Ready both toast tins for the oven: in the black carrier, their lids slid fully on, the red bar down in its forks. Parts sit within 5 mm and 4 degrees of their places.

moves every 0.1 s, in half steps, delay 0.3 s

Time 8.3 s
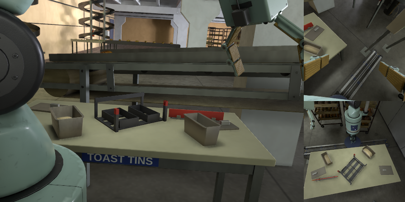C515 R579526416546587519556488418176e479358363

hold
B500503500
B500512500
B500525500
B500536500
B500546500
B500553501
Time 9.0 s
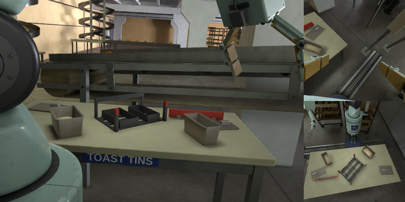C515 R576526416546587519556488418176e477358363

B501558501
B501559500
B500559500
B500556500
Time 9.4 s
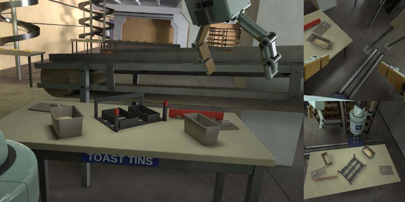C515 R555526417546587519556488418176e458358364

B500550500
B500541500
B500531501
B500520501
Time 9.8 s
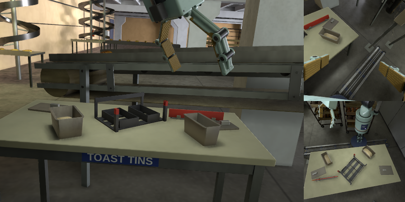C515 R529526418546587519556488418176e432358365

B500509500
hold
hold
hold
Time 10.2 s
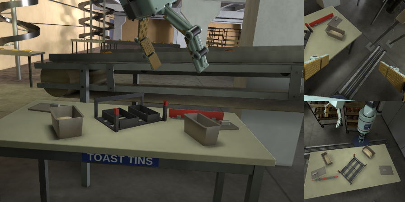C515 R517525418547586519556488418176e417358365

hold
hold
R490502508505504502467
R479506517513508506500
R466510527520512511500
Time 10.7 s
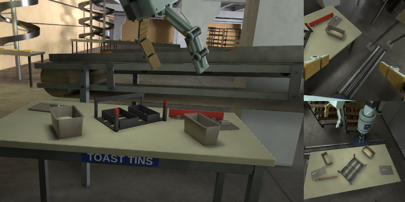C515 R517526418546587519556488418176e418358365

R454516531525514514500
R449520534524516516500
R451522533523516519500
R448524536523514521500
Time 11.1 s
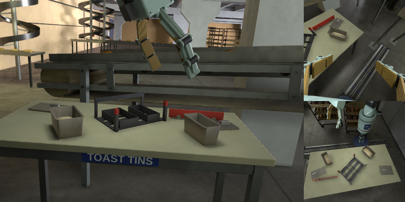C515 R513527422544587524552497414149e417358365

R444526538524514523500
R440526539523516525500
R443524540521516526500
R443524540519516527500
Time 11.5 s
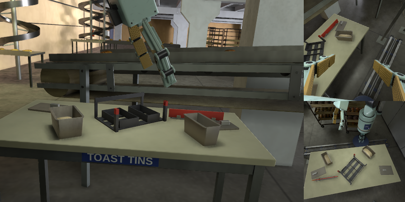C515 R503530429537587534539518410143e416358366

R443524540520516529500
R443524540518516529500
R442522538516516530500
R443520540515516531500
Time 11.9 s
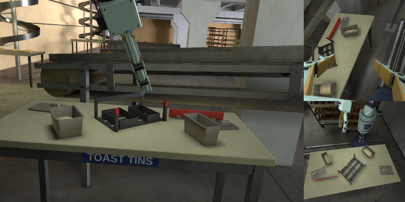C515 R490534438527586542521538410143e419359369

R445520540515514531500
R445520540513514533500
R444518538512514534500
R442516538509514533500
